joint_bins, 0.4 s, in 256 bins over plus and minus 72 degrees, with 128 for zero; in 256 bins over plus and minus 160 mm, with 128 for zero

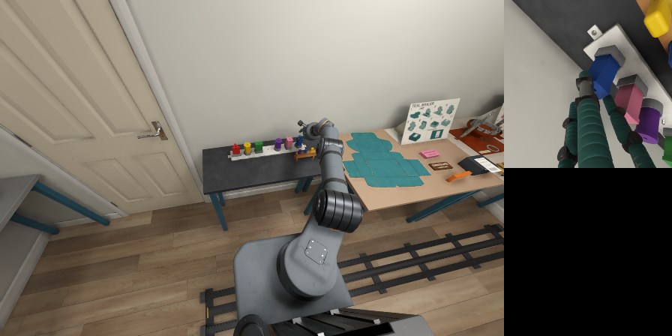R joints 45 -20 91 23 22 37 33, 829 -320 109, 66 1 -75, -75 -2 -66, 46. Torso joints 874. Base. Head -9 52. Camera 7 160 881, 61 -10 -79, -16 -99 0

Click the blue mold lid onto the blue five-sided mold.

143 109 121 136 127 124 134 76 128 128 128 128 128 128
